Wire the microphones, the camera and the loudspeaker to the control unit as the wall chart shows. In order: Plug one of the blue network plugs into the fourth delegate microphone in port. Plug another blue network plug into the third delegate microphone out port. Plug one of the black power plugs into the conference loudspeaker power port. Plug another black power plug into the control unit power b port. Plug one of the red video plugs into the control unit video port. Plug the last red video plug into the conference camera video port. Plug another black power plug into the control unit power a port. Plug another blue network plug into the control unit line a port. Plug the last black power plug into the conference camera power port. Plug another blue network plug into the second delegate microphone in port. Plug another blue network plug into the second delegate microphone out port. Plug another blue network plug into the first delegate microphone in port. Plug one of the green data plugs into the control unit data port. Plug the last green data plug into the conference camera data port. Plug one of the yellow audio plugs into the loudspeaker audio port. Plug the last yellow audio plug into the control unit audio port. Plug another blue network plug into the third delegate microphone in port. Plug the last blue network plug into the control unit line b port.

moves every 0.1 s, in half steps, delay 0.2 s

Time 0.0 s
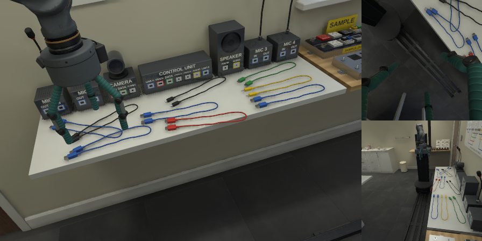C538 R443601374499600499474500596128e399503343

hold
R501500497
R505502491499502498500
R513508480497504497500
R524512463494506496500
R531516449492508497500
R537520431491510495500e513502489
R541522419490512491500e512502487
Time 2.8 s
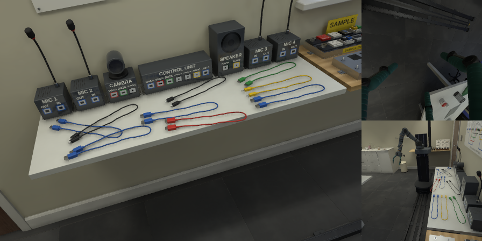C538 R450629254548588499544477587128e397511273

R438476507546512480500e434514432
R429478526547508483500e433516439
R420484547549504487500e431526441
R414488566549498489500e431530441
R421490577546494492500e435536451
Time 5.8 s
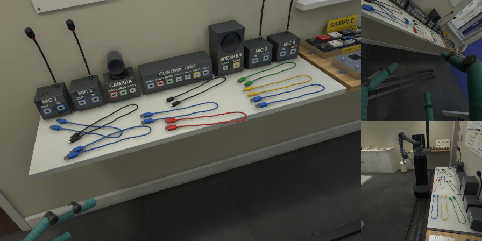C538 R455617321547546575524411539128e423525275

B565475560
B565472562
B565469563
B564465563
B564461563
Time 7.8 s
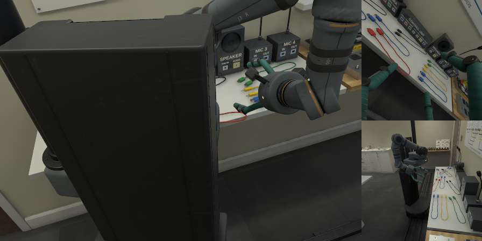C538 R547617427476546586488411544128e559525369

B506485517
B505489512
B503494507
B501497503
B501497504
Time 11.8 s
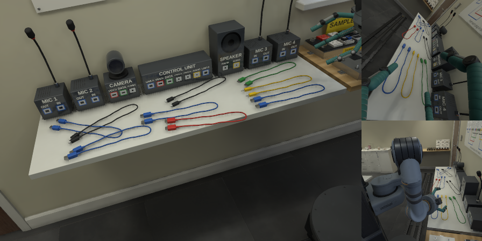C538 R615617481411546502454411501128e675525474

B492493512
B496496506
hold
hold
hold
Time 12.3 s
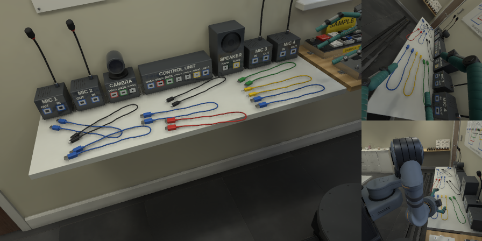C538 R617617480411546499454411500128e677525476

hold
R468506495500498500460
R434510490500498500460
R408514485500498500460
R400514486500496500460
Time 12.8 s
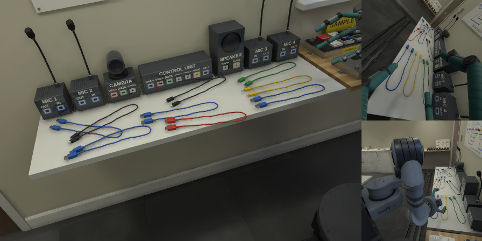C538 R613618479411545498455411499125e673526477

R397514485500496500460
R395514484500498500460
R392514483502498499460
R392512483503498501460
R393512485501498502460
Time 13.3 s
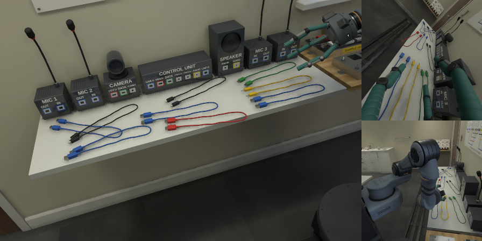C538 R585622475411546495454411498082e649529482

R395512486501498502460
R393512485501498502468
R393512485503498501500
R392512483501498502500
R393512485501498502500
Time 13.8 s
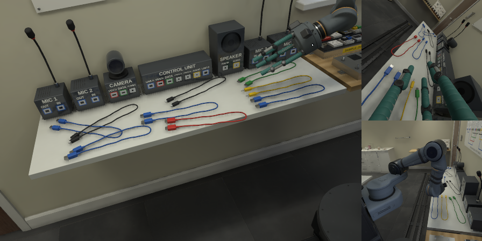C538 R554626470412546491454411496032e618533479

R391512485501498502500
R393512485501498502500e415518439
R393510485501498502500e425520435
R395510484503498501500e426520450
R393512486e425522459
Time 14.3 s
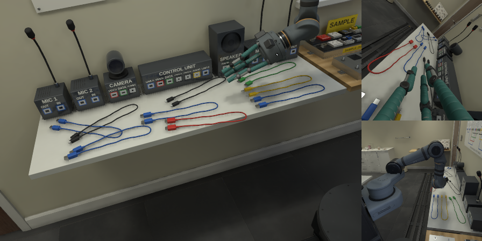C538 R528630466412545488455411495027e594538467

R393512486500498500500e432526460
R393512485e438528458
R394514482501498502500e443536460
R395518484501498502500
R393524486500498500500
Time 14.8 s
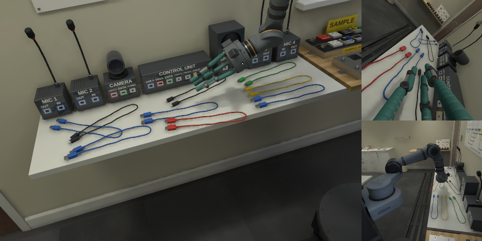C538 R496634461412546485455411493027e576545456

R403530489
R418538488501500502500
R441540491
R464536497
R486520501
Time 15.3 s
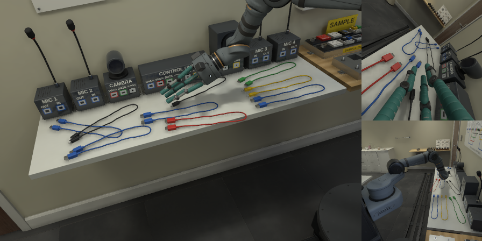C538 R474642458413545482455411492027e565561451

R497506503
R501500502502500499500
hold
hold
hold
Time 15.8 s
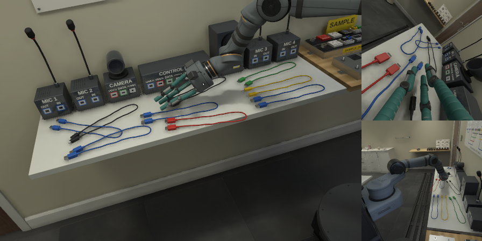C538 R471646458413546483455411491027e564564451

hold
R480506499
R460514497
R453522495500502500500
R455524496
R468524495
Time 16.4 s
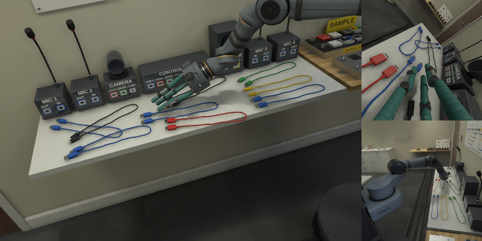C538 R465648457413546483455411491027e562570450

R483522500
R494514500
hold
hold
hold
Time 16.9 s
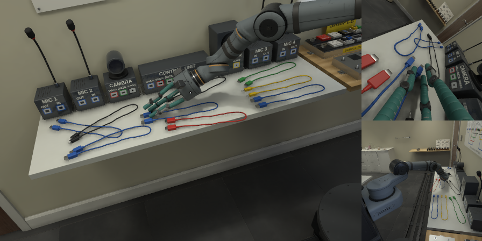C538 R460653457413546483455411492027e562578449

hold
R500500500500500500481
R500498500
hold
hold
hold
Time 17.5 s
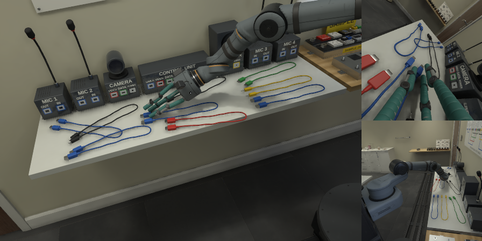C538 R460653457413546484455411492021e562578449

R503496501
R510472503500502500500
R524448506500508500500
R549440510500518500500
R574444513500528500500
